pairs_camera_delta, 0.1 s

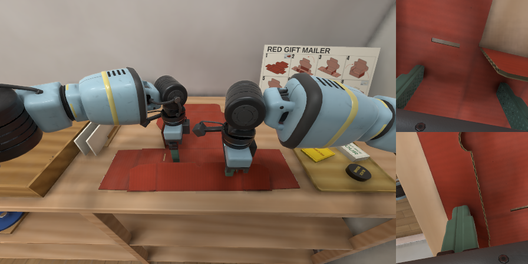R 85 107 419, 1 75 66, 2 -66 75, 0. L -69 55 531, 1 75 66, 0 -66 75, 99. Base. Head 1 41. Camera 1257, 0 -75 -66

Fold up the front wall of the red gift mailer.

R: position x=-1 y=+8 z=+19 rotation rx=+0.2 ry=-0.2 rz=+0.1 grip=+1 | L: position x=+0 y=+11 z=+9 rotation rx=+0.4 ry=+0.4 rz=+0.2 grip=+1 | base forward=+0 left=+0 turn_left=+0.0
